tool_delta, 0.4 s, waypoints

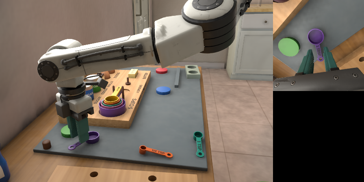R -173 384 565, 0 100 0, 75 0 -67, 29. Base. Camera 436, -2 41 91, 100 4 0

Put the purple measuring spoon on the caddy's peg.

R500500515500500499500
